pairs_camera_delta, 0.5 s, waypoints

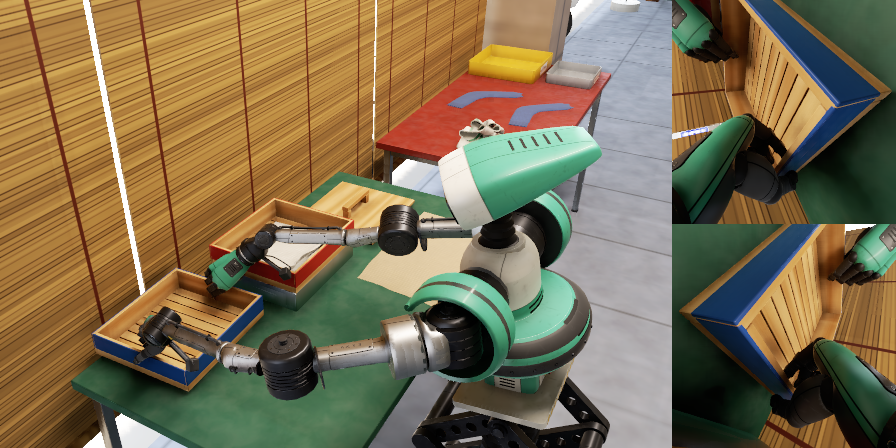R -309 168 1761, -44 35 83, -61 56 -56, 7, tips 15 31 123, 15 63 125, 6 44 74, -10 40 65, -22 39 59. L -446 304 1534, -69 60 42, -29 30 -91, 7, tips 15 -31 123, 16 -63 124, 7 -44 73, -10 -40 66, -21 -39 59. Base. Camera 1095, -1 -86 -51

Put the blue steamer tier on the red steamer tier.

R: position x=+1 y=+0 z=+0 rotation rx=+0.2 ry=+0.1 rz=+0.0 grip=+5 thumb thumb_x=+0 thumb_y=-4 thumb_z=+1 index index_x=+0 index_y=+3 index_z=+1 middle middle_x=+0 middle_y=+0 middle_z=+0 ring ring_x=+0 ring_y=+1 ring_z=+0 little little_x=+1 little_y=+1 little_z=+0 | L: position x=+1 y=+0 z=+0 rotation rx=+0.0 ry=+0.0 rz=+0.1 grip=+9 thumb thumb_x=-1 thumb_y=+6 thumb_z=+1 index index_x=-1 index_y=-6 index_z=+1 middle middle_x=+0 middle_y=+0 middle_z=+1 ring ring_x=+0 ring_y=+0 ring_z=+1 little little_x=+0 little_y=+0 little_z=+1 | base forward=+0 left=+0 turn_left=+0.0
